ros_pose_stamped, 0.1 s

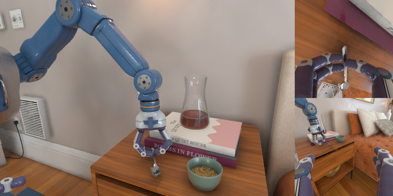R 539 -137 121, 65 74 -13, 75 -66 1, 126, tips 0 -75 146, 12 74 147, -12 74 147. L 614 229 20, 7 -9 -99, 91 42 2, 2, tips 0 11 129, 12 -10 130, -12 -7 130. Camera 844 -239 361, -44 85 -28, 89 44 -4
right_pose: {position: {x: 0.5391, y: -0.1373, z: 0.1208}, orientation: {x: -0.685, y: -0.313, z: -0.601, w: 0.268}}
right_gripper: {position: 0.1261}
right_thumb: {thumb_x: 0.0000, thumb_y: -0.0749, thumb_z: 0.1456}
right_index: {index_x: 0.0115, index_y: 0.0736, index_z: 0.1467}
right_middle: {middle_x: -0.0115, middle_y: 0.0736, middle_z: 0.1467}
left_pose: {position: {x: 0.6145, y: 0.2286, z: 0.0200}, orientation: {x: 0.539, y: 0.841, z: -0.021, w: 0.053}}
left_gripper: {position: 0.0020}
left_thumb: {thumb_x: 0.0000, thumb_y: 0.0109, thumb_z: 0.1291}
left_index: {index_x: 0.0115, index_y: -0.0099, index_z: 0.1296}
left_middle: {middle_x: -0.0115, middle_y: -0.0067, middle_z: 0.1304}

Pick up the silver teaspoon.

right_pose: {position: {x: 0.5388, y: -0.1374, z: 0.1208}, orientation: {x: -0.684, y: -0.314, z: -0.601, w: 0.269}}
left_pose: {position: {x: 0.6285, y: 0.2382, z: 0.0502}, orientation: {x: 0.565, y: 0.825, z: 0.019, w: 0.015}}
left_gripper: {position: 0.0000}
left_thumb: {thumb_x: 0.0000, thumb_y: 0.0086, thumb_z: 0.1277}
left_index: {index_x: 0.0115, index_y: -0.0096, index_z: 0.1295}
left_middle: {middle_x: -0.0115, middle_y: -0.0041, middle_z: 0.1294}
